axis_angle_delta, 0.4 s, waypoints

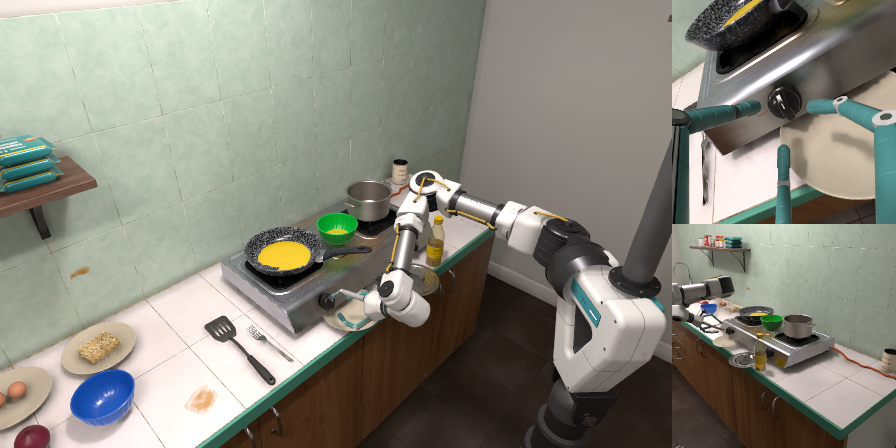R 562 -348 96, 61 -61 -50, -66 -5 -75, 57, tips 0 -35 199, 30 18 199, -31 17 199. Base. Camera 563 686 1040, 1 -84 -54, -100 0 -1

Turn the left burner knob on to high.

position: 3.6 -3.8 -3.0; gripper: 5.8; thumb: 0.0 0.0 0.0; index: 0.0 0.0 0.0; middle: 0.0 0.0 0.0
base: 0.0 0.0 0.0
